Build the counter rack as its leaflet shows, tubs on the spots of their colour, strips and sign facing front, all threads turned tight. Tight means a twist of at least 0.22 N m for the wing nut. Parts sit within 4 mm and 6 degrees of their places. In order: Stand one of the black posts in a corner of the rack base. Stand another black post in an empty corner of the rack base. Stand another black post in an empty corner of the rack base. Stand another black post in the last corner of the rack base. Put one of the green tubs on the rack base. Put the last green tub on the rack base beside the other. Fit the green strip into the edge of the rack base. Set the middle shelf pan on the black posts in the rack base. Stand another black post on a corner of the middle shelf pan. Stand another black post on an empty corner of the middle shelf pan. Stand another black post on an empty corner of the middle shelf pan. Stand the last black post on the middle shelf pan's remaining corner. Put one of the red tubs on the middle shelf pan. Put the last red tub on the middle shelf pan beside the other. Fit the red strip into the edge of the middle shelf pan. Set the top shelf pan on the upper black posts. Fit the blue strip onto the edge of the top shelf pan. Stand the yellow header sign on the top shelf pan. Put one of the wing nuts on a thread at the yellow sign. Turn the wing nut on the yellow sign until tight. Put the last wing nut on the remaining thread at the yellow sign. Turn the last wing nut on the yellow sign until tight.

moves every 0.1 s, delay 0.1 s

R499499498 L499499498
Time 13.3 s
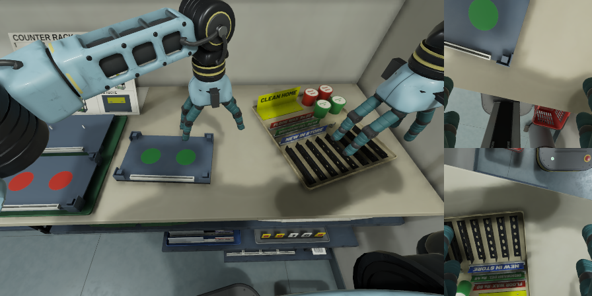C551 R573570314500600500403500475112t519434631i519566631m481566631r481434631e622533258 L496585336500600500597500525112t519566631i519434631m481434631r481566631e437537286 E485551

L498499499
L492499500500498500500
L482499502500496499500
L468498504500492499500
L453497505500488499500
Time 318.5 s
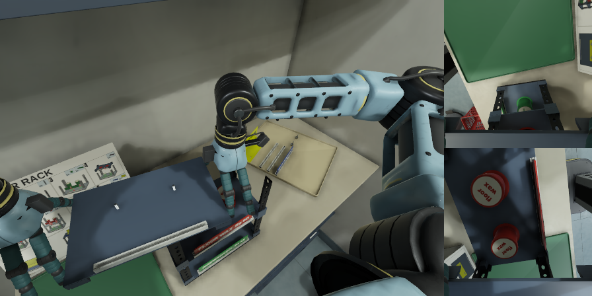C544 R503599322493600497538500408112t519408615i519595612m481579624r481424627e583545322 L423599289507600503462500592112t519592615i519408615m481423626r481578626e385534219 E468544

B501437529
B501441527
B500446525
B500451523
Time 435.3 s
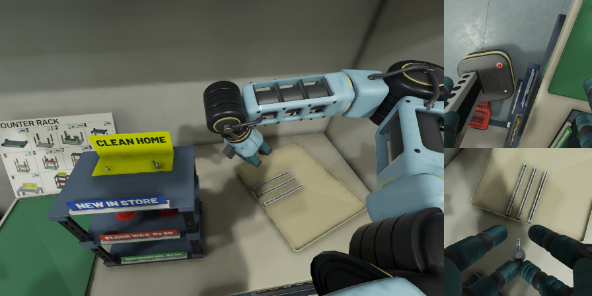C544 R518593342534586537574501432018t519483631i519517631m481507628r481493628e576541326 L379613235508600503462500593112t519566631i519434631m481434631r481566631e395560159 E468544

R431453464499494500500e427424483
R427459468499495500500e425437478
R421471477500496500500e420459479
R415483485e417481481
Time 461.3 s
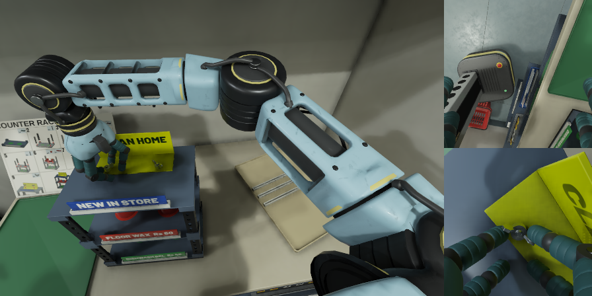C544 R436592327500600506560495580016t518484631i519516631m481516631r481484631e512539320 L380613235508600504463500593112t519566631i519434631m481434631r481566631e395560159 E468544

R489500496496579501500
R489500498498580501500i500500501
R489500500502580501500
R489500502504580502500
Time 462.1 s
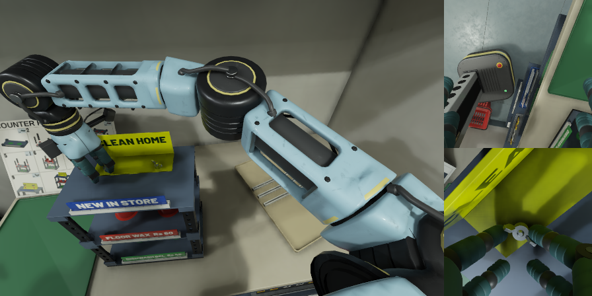C544 R429592327500600506574504433017t519483631i519517632m481516631r481484631e505538314 L380613235508600503462500593112t519566631i519434631m481434631r481566631e395560159 E468544

R499497508517568513500
R501497506517552513500i500498499
R501496503508524506500
R501496499496495499500
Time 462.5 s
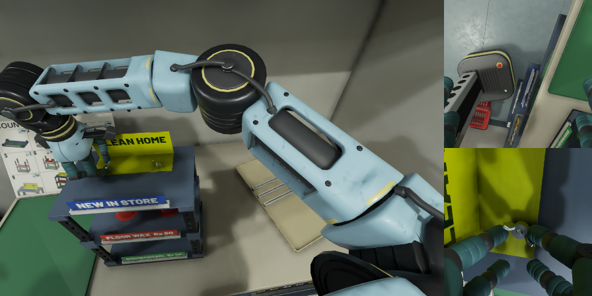C544 R427591330498597523508523403016t519484631i519516631m481516631r481484631e505533312 L380613235508600503462500593112t519566631i519434631m481434631r481566631e395560159 E468544

R502494496488466492500
R503493493485445489500
R506492491486431489500
R509491490487423491500
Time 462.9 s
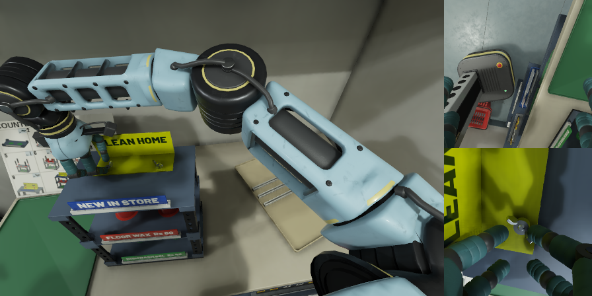C544 R427590329499599517526517405016t519484631i519516631m481516631r481484631e505534312 L380613235508600503462500593112t519566631i519434631m481434631r481566631e396560159 E468544

R511492491489419494500i500501500
R513494493491417496500i500501500
R514496495494417498500
R515498497497417499500
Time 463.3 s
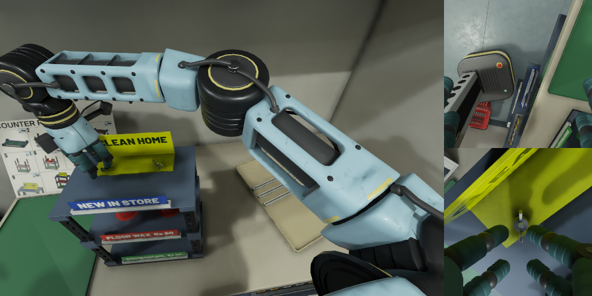C544 R430588326500600503589502454015t519484631i519516631m481516631r481484631e506536314 L380613235508600504462500593112t519566631i519434631m481434631r481566631e396560159 E468544

R516499500500417499500
R515499502503417499500
R514499504506417498500
R513499506509417497500
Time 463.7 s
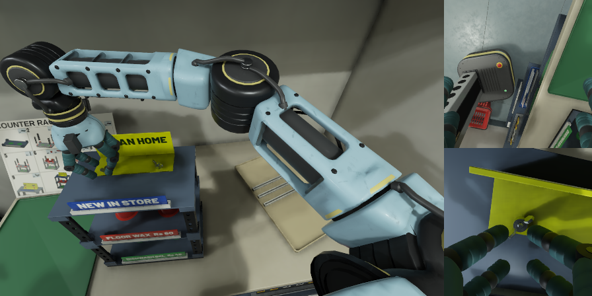C544 R434588326500600502588499548016t519484631i519516631m481516631r481484631e511537318 L380613235508600504463500593112t519566631i519434631m481434631r481566631e396560159 E468544

R511499508512418495500
R508500509514422493500
R506506508515434492500
R504512505514452493500
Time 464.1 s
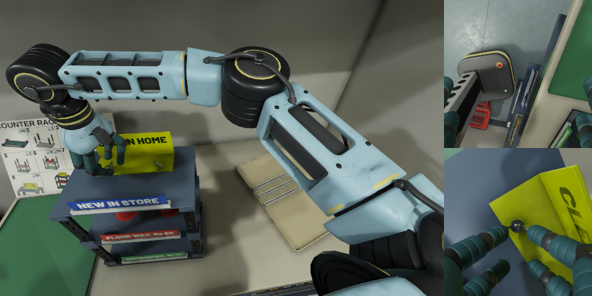C544 R437587328499599512531489594016t519484631i519516631m481516631r481484631e514537320 L380613235508600504462500593112t519566631i519434631m481434631r481566631e396560159 E468544

R503514502505482497500
R501511498496511502500
R500507495488540506500
R498503492485560507500e492505496
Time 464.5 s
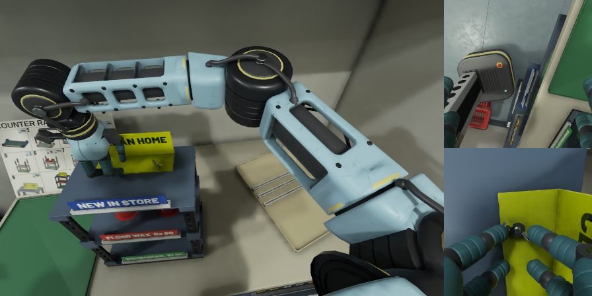C544 R437591330498598520497480598016t519484631i519516631m481516631r481484631e515537321 L380613235508600504462500593112t519566631i519434631m481434631r481566631e396560159 E468544

R496502491485572507500
R494501491487577505500
R492500492491578503500
R491500494494579502500i500499500
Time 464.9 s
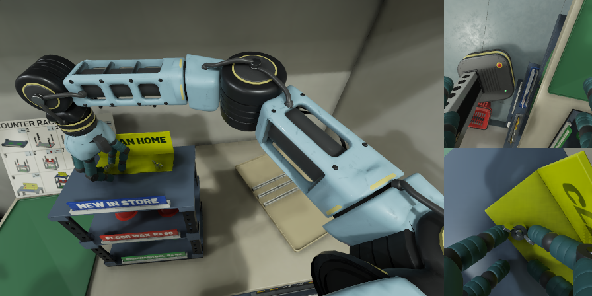C544 R436592327500600506560496580016t519484631i519517631m481516631r481484631e513539320 L380613235508600503463500593112t519566631i519434631m481434631r481566631e395560159 E468544

R489500496496579501500t500499500
R489500498498580501500
R489500500501580501500
R489500502504580502500i500498500
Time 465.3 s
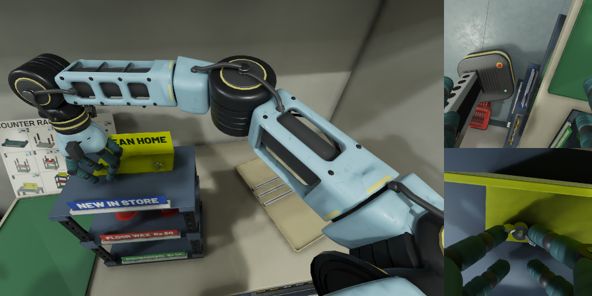C544 R432592326500600500600500510017t519484631i519517631m481516631r481484631e509539317 L380613235508600503462500593112t519566631i519434631m481434631r481566631e396560159 E468544

R490499504507580503500
R492499506509579505500
R494498508511579508500t499501500
R496498509514577511500
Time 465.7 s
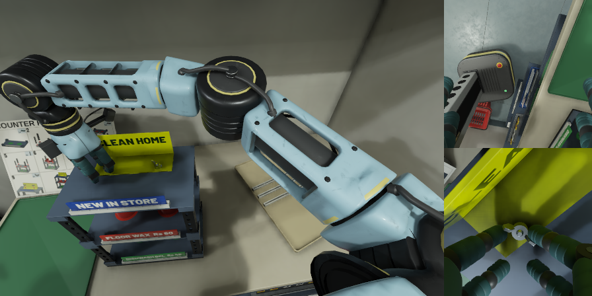C544 R429592327500600506574504432017t519483631i519517631m481516631r481484631e505538314 L380613235508600503462500593112t519566631i519434631m481434631r481566631e395560159 E468544

R499497508517567513500t500501500
R500497505517552513500
R501497502508524506500i500498499
R501497500497499500500
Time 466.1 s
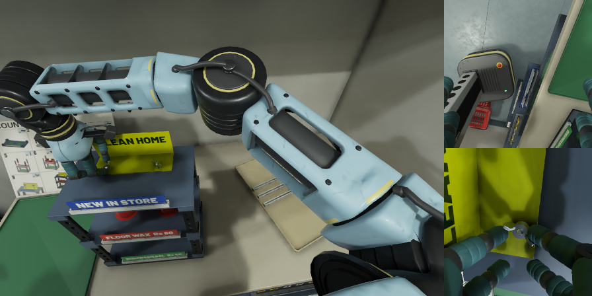C544 R427591330498597523509523403016t518484631i519516631m481516631r481484631e505534313 L380613235508600504462500593112t519566631i519434631m481434631r481566631e395560159 E468544

R501498499492488496500
R501498499493489497500
hold
hold
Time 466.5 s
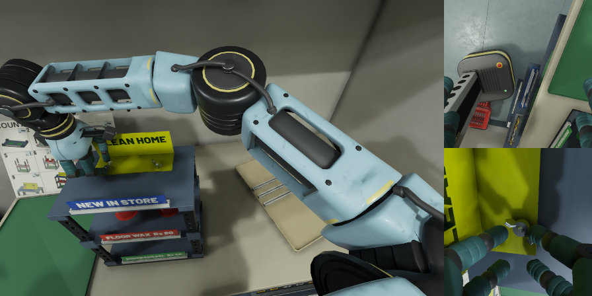C544 R427591330499598520511520403016t518484631i519516631m481516631r481484631e505535312 L380613235508600503462500593112t519566631i519434631m481434631r481566631e396560159 E468544

hold
hold
hold
R503497497496478496500
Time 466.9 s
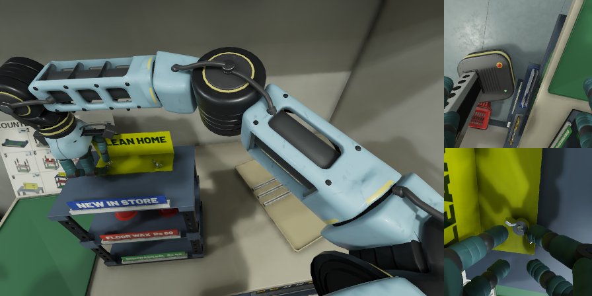C544 R427591330499598519512519403016t518484631i519516631m481516631r481484631e505535312 L380613235508600504462500593112t519566631i519434631m481434631r481566631e396560159 E468544

R504494494491455493500
R506492492489435491500
R508492491488424492500i500499500
R511493492490420494500i500501500
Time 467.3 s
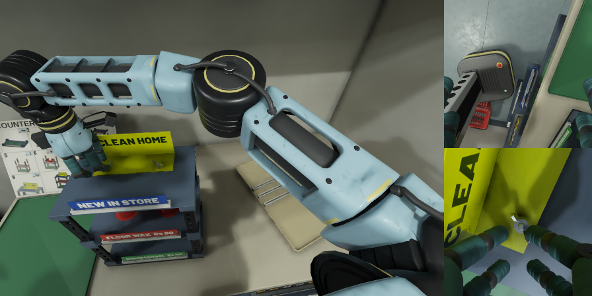C544 R428589328499599511553509416015t518484631i519515631m481516631r481484631e505536313 L380613235508600504462500593112t519566631i519434631m481434631r481566631e396560159 E468544

R513494493492418496500
R514496494494417498500
R515498497497417499500
R515499499500417499500
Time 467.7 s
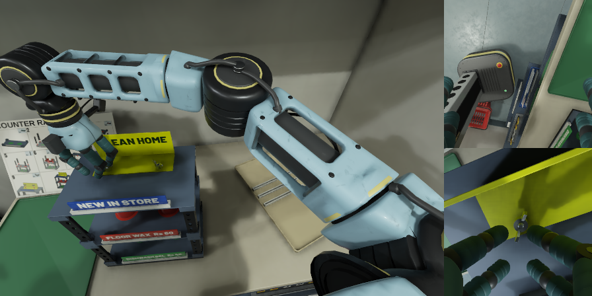C544 R431588326500600501599500485016t518484631i519516631m481516631r481484631e507537315 L380613235508600504462500593112t519566631i519434631m481434631r481566631e396560159 E468544

R515499502503417499500e513498509
R514499504506417498500
R513499506509417497500
R511499508512418495500
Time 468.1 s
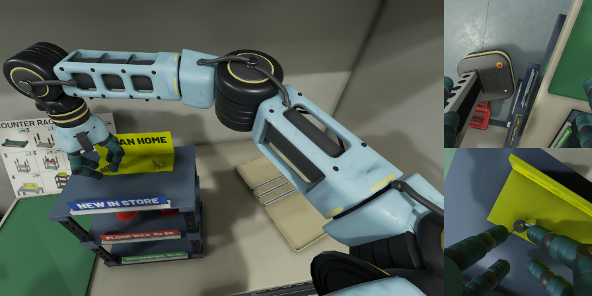C544 R435588326500600504575498566016t518484631i519516631m481516631r481484631e511537318 L380613235508600504462500593112t519566631i519434631m481434631r481566631e396560159 E468544

R509500509514422493500
R506506508515434492500
R504512506514452493500
R502513502506482497500
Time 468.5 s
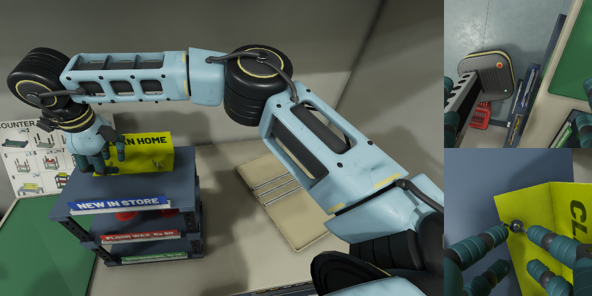C544 R437588329498598518506482598016t518484631i519516631m481516631r481484631e515536320 L380613235508600503462500593112t519566631i519434631m481434631r481566631e396560159 E468544

R502510498496511502500
R500506494489540505500
R499503492485560507500
R496502491485572506500
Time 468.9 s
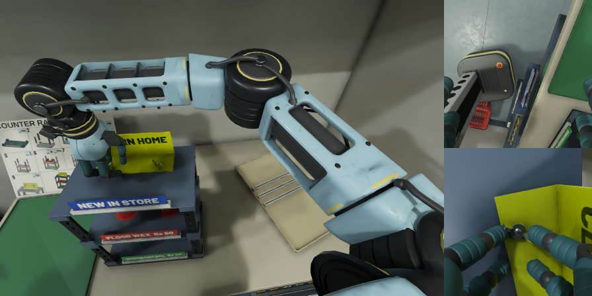C544 R437591329499599516515485598016t518484631i519516631m481516631r481484631e515538321 L380613235508600504462500593112t519566631i519434631m481434631r481566631e396560159 E468544

R494501491487577505500
R492500492490578504500
R490500493494579502500i500499501
R489500495496579501500
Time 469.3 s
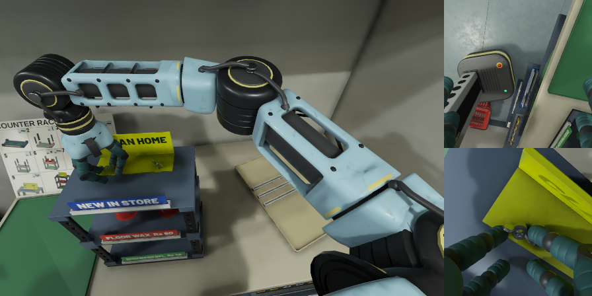C544 R435592326500600502581499558017t518484631i519517631m481516631r481484631e512540319 L380613235508600503462500593112t519566631i519434631m481434631r481566631e396560159 E468544

R489500498499580501500
R489500500501580501500i500498500
R489500502504580502500e486494487
R490500504507580504500
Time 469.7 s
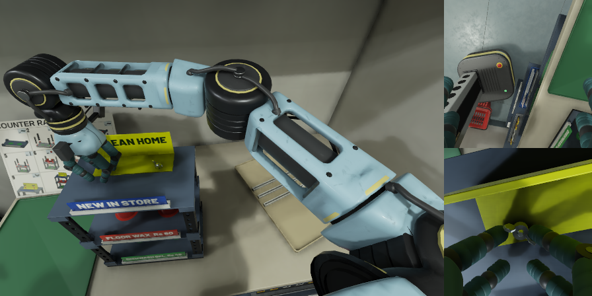C544 R430592326500600501595500468017t518484631i519517632m481516631r481484631e507540315 L380613235508600503462500593112t519566631i519434631m481434631r481566631e396560159 E468544

R491499506509579505500i500498499
R494499508511579508500
R496498509513577511500i500498499
R499497508517567513500i500498499
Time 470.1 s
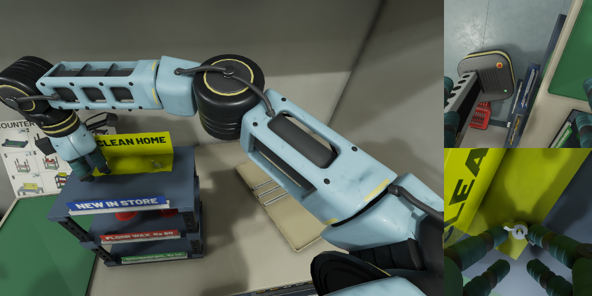C544 R428592328499599511549510414016t518484631i519516631m481516631r481484631e505537313 L380613235508600503462500593112t519566631i519434631m481434631r481566631e395560159 E468544

R500496506517552512500i500498499
R501496503508524506500
R501496500496495499500
R502495496488466493500
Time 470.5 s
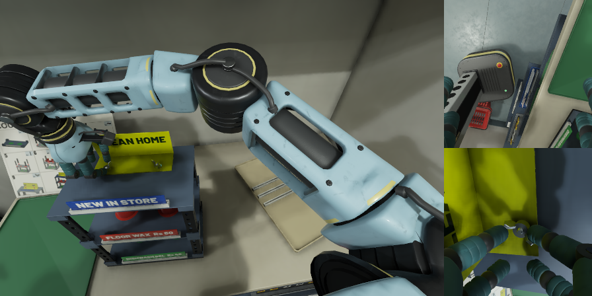C544 R427591330498597525502525403016t518484631i519516631m481516631r481484631e505534313 L380613235508600504462500593112t519566631i519434631m481434631r481566631e395560160 E468544

R504493493485445489500
R506492491486431489500
R508492490488423491500
R511493491490419494500i500501500
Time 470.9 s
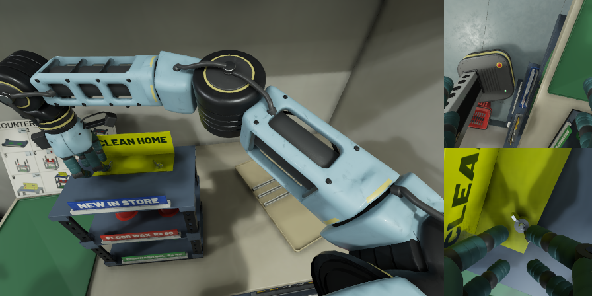C544 R428589328500600509561507421015t518484631i519515630m481516631r481484631e505536313 L380613235508600503462500593112t519566631i519434631m481434631r481566631e396560159 E468544

R513494493491418496500
R515496495494417498500
R516498497497417499500
R515499499500417499500
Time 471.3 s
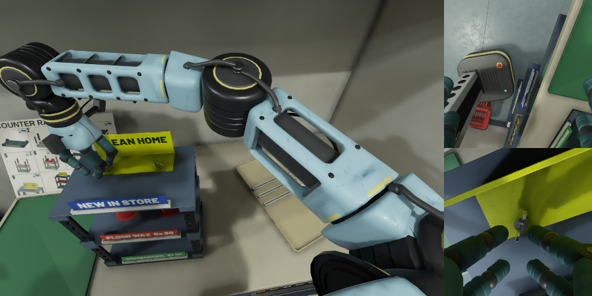C544 R431588326500600501599500485016t518484631i519516631m481516631r481484631e507537315 L380613235508600504462500593112t519566631i519434631m481434631r481566631e396560159 E468544

R515500502503417499500
R514499504506417498500
R513499506509417497500
R511499508512418495500
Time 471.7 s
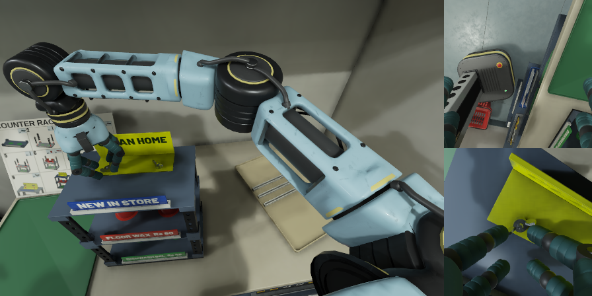C544 R435588326500600504575498566016t518484631i519516631m481516631r481484631e511538318 L380613235508600504463500593112t519566631i519434631m481434631r481566631e396560159 E468544

R509500509514422493500
R506506508515434492500
R504511506514452493500
R502512502506482497500
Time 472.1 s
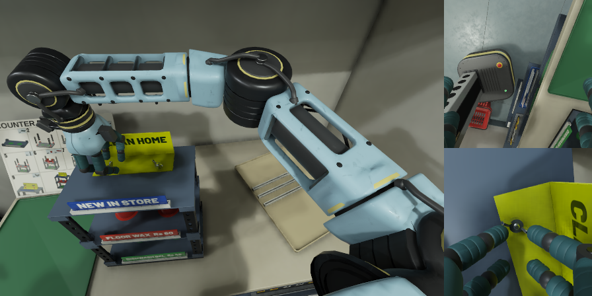C544 R437588329498598518506482598016t518484631i519516631m481516631r481484631e515537321 L380613235508600504462500593112t519566631i519434631m481434631r481566631e396560159 E468544

R501510498496511502500e497502499
R500506494488540505500e494504497
R499504492485560507500e493506497
R496502491485572507500
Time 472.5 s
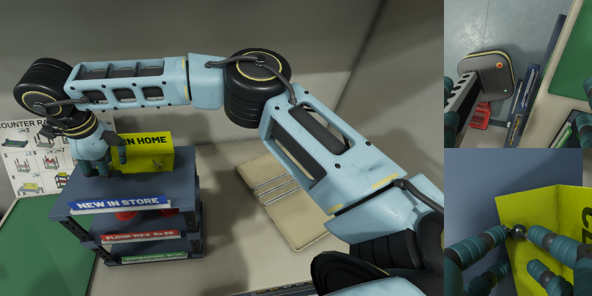C544 R437591329499599515515485598016t518484631i519516631m481516631r481484631e515538321 L380613235508600504462500593112t519566631i519434631m481434631r481566631e396560159 E468544

R494501491487577505500
R492500492491578503500i500499501
R490500493494579502500
R489500495497579501500
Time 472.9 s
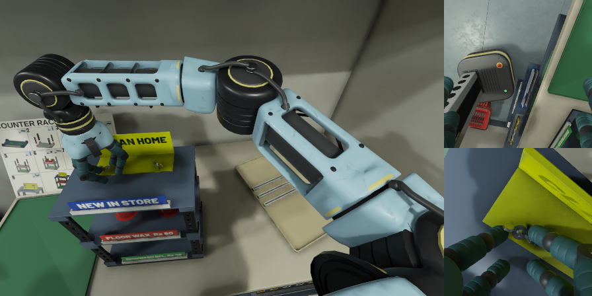C544 R434592326500600502587499549017t518484631i519517631m481516631r481484631e511540318 L380613235508600503463500593112t519566631i519434631m481434631r481566631e396560159 E468544

R489500498499580501500
R489500500501580501500
R489500502504580502500i500498499
R490500504506580504500
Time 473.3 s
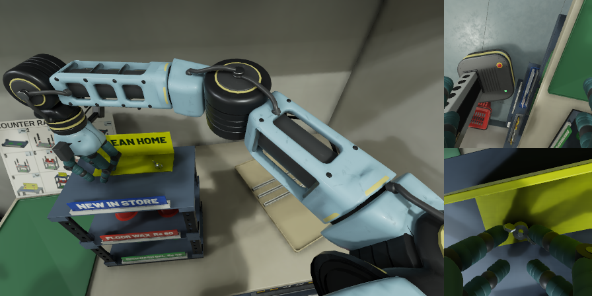C544 R431592326500600501598500478017t518484631i519517632m481516631r481484631e507540316 L380613235508600503462500593112t519566631i519434631m481434631r481566631e396560159 E468544

R492499506509579506500i500497499
R494498508512579508500
R496498509514577511500
R498497508516567513500
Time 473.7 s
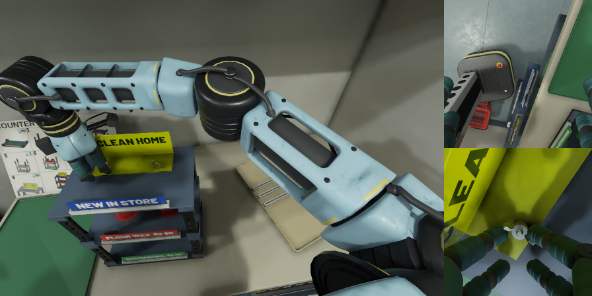C544 R428592328499599511549510414016t518484631i519516631m481516631r481484631e505538314 L380613235508600503462500593112t519566631i519434631m481434631r481566631e396560159 E468544

R500496506517552513500
R501496502508524506500
R502497500497499499500
R501498499492488497500
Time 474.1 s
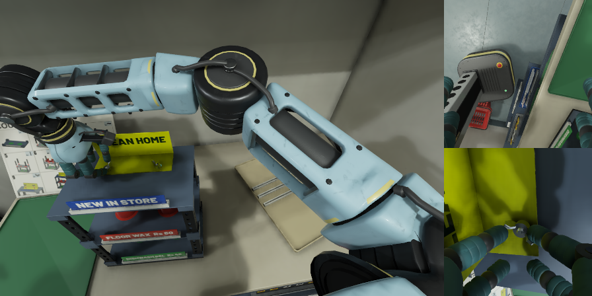C544 R427591330498596526500526404016t518484631i519516631m481516631r481484631e505535313 L380613235508600504462500593112t519566631i519434631m481434631r481566631e395560160 E468544

R501499499493489497500
hold
hold
hold
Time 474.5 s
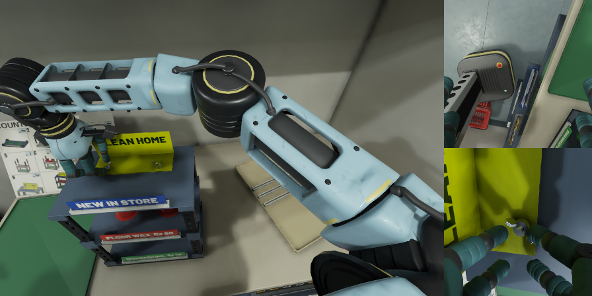C544 R427591330499598519511519402016t518484631i519516631m481516631r481484631e505536313 L380613235508600503462500593112t519566631i519434631m481434631r481566631e396560159 E468544

Ri500498499
R502499499499496500500
R502496497496478497500
R503494494492456493500i500499499
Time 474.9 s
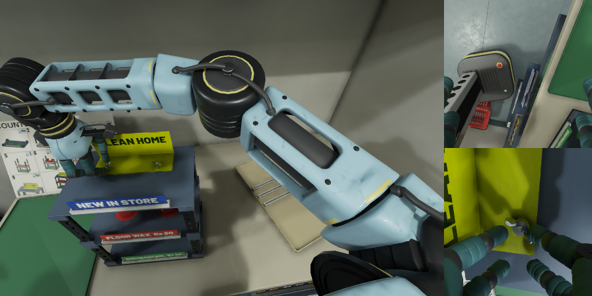C544 R427591330499598519513519403016t518484631i519516631m481516631r481484631e505536313 L380613235508600504462500593112t519566631i519434631m481434631r481566631e396560159 E468544

R505492492489436491500
R508492491488425492500
R511494491489420494500i500501500
R513495492492418496500i500501501
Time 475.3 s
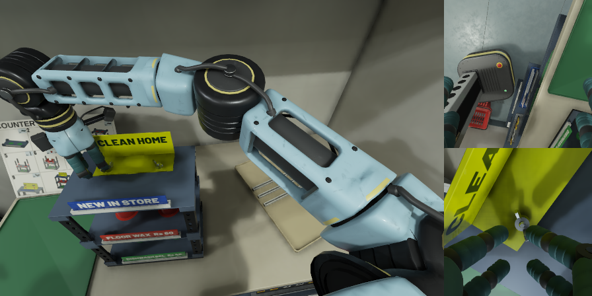C544 R429589327499600505577504436015t518484631i519515630m481516631r481484631e505538314 L380613235508600504462500593112t519566631i519434631m481434631r481566631e396560159 E468544

R515497494495417498500
R516498497498417499500
R516499499500417499500
R516499502503417499500
